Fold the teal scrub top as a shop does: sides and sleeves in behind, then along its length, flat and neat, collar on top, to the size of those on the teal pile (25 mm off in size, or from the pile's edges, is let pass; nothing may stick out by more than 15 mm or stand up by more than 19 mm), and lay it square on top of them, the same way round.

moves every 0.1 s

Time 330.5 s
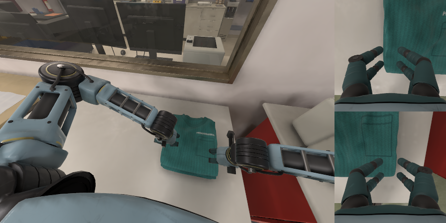C550 R556624288505597524598500480029t519478631i519523631m481523631r481477631e621551246 L500623310505597523598500482027t519522631i519479631m481478631r481522631e427546317 E515550

L513500510494490499500t500496499i500506498m500506498r500495498
L515501512494488499500t500491497i500514495m500514495r500486495
L516501513494487499500t500500501i500501500m500501500r500499500
L516502513494486499500t500494498i500511497m500510497r500490497
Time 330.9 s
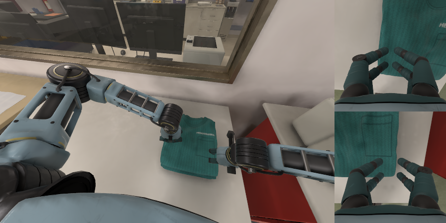C550 R556624288505597524598500480029t519478631i519523631m481523631r481477631e621551246 L505624314503599517600498495011t519516629i519489628m481488628r481512628e431548318 E515550

L516502513493486499500t500502501i500498502m500498502r500503502
L516503513493486499500t500493498i500509497m500509497r500491498
L516504513494485499500t500502501i500498502m500497502r500503502
L516505513495485499500t500494498i500509497m500509497r500491497
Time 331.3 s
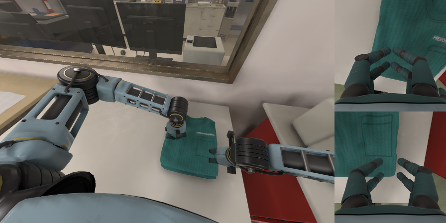C550 R556624288505597524598500480029t519478631i519523631m481523631r481477631e621551246 L510625319501600509599498512004t519513629i519493628m481491628r481509628e435550318 E515550

L516506512495485499500t500502501i500497502m500497502r500503502
L515507512495486499500t500495499i500507498m500507498r500492498
L514510511495487500500t500504502i500495502m500496502r500504502
L513512511496487500500t500497499i500506498m500507498r500494498
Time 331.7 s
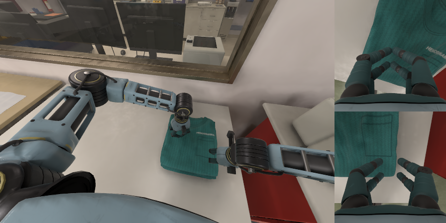C550 R556624288505597524598500480029t519478631i519523631m481523631r481477631e621551246 L515628323500600503596499527001t519512629i519495628m481492628r481508629e440553319 E515550

L512513509497488500500t500501502i500492503m500495503r500505503
L510513508498489500500t500498500i500502500m500503500r500497500
L507514505t500492497i500510495m500512494r500487494
L503517502499496500500t500501501i500495502m500496501r500503501
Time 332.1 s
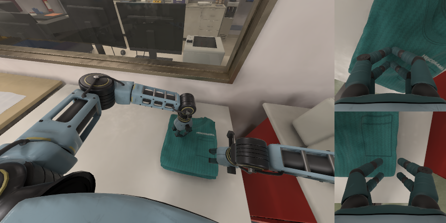C550 R556624288505597524598500480029t519478631i519523631m481523631r481477631e621551245 L518632325499600500593500538000t519509629i519497628m481494629r481506629e445556318 E515550

L501518500m500494502
L499518500r500506502
L499517500
L499516499
